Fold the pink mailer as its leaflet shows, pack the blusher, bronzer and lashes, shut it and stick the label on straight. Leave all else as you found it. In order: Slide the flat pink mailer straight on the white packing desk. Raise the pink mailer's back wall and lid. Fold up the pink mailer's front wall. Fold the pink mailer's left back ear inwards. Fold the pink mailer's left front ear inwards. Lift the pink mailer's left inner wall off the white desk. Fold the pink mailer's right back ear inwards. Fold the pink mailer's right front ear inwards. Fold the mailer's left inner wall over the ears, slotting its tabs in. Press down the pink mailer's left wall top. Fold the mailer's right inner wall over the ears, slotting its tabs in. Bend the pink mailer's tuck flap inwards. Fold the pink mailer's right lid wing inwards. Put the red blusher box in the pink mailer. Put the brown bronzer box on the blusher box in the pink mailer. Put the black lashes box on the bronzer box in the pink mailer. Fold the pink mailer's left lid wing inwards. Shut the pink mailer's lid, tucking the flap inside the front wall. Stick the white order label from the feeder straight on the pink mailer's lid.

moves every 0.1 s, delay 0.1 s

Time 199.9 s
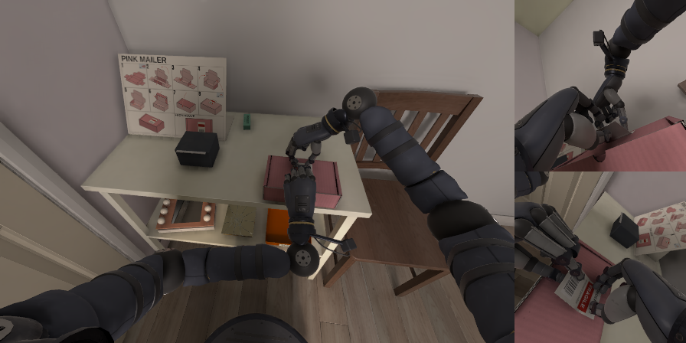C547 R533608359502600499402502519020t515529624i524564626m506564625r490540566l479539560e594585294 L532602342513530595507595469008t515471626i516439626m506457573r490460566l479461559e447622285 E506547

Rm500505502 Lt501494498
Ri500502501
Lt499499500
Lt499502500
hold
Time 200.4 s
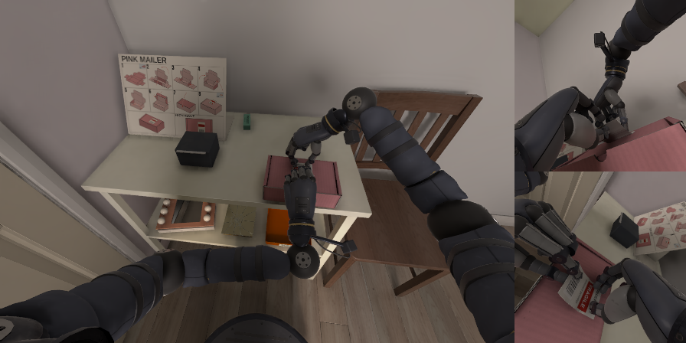C547 R533608359502600499402502520021t515529624i524565626m506564625r490540566l479539560e594585294 L532602341513529595507595470003t516466624i516439626m506457574r490460566l479461559e447622285 E506547

Ri500501500m501505502 L500501502
hold
L500501502
R501506500i500500501m501505503
hold
hold
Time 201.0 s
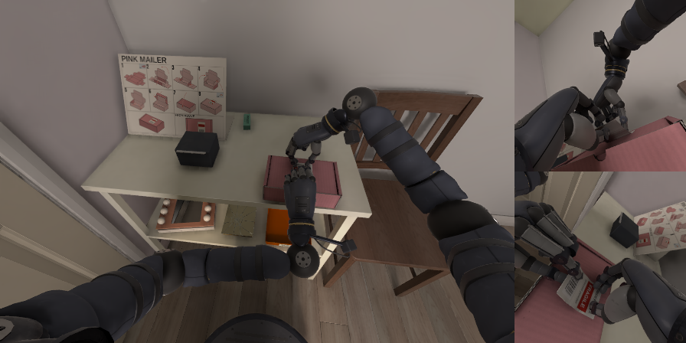C547 R533608359502600499402502520021t515529624i524565625m506564625r490540566l479539560e594585294 L532603342513530595507595469004t515467624i516439626m506457574r490460566l479461559e447622285 E506547

R500507500499500496500m500505502 L497498491t500509500i499491500
R500507500498500495500i500500499 L494495481t500511500i499489500e494503496
R501508500499500502500 L485492479e487503496
R503507500501500508500 L475490482e478502496
R503500499500500503500m500507503 L469489485
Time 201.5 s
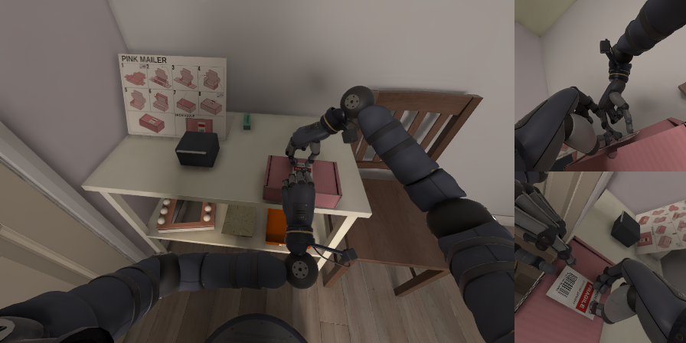C547 R533608359504600499402504520020t515529624i523565625m506564625r490540566l479539560e594585294 L530601336513530595507595469017t515476624i515431626m506457574r490460566l479461559e444623283 E506547

R499495497499500496500 L468489488
R496496486499500495500i500499500 L478493494
R496500476m500499499
R499506482499500497500m500496498
R499509494498500495500m500495498
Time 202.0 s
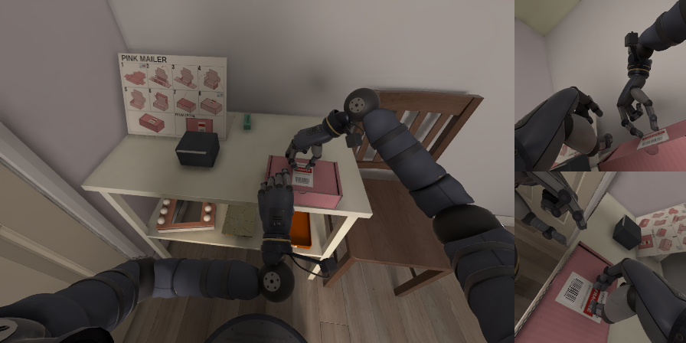C547 R533607354503600499402503520023t515530624i524564625m506570628r490540566l479539560e598587291 L516596329513530595507595469021t515478624i515428626m506457574r490460566l479461559e433623281 E506547

R498508500
R500507500499500499500m500498500
R503507500500500506500i500502501
R505505500501500511500i500503501
R503499499500500504500i501504501m500501501
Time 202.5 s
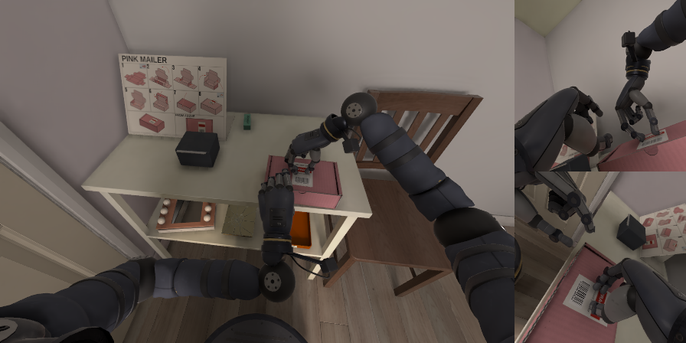C547 R532608352505600499402505520018t515530624i523562625m506563624r490540566l479539560e598588291 L517596330513529595507595469021t515478624i515428626m506457574r490460566l479461559e433624281 E506547

R500494497499500496500
R496494485i501500500
R495500474500500498500i500499500
R497507481499500497500 L500499499
R499509494499500495500
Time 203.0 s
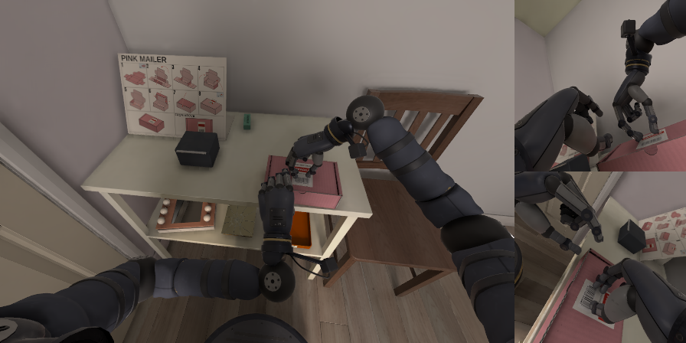C547 R532607346502600499402502520020t515530624i524565626m506564625r490540566l479539560e601589288 L517596330513530595507595469021t515478624i515428626m506457574r490460566l479461559e433624281 E506547

R499507501499499496500
R500506501499500499500
R502506500500500506500m500502501
R504505500501500510500i500503501
R503497500501500504500m501503502
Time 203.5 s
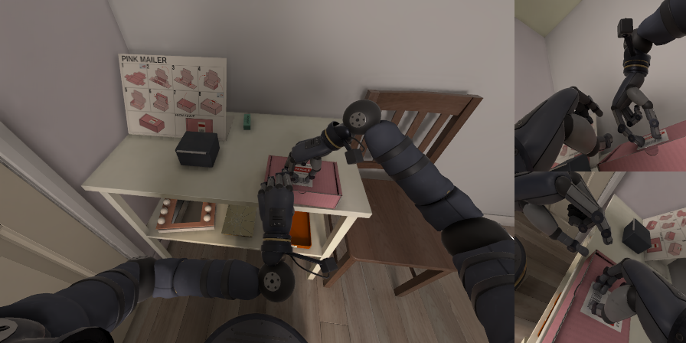C547 R531608344503600499402503519018t515530624i524562625m506562624r490540566l479539560e601590287 L516596330513529595507595469021t515478624i515428626m506457574r490460566l479461559e433624281 E506547

R503488501499501497500
R520481502500505499500m500501500
R541480500502510504500i500499499m500500499
R552480499502513506500m500499499
R553480499502513507500m500499500
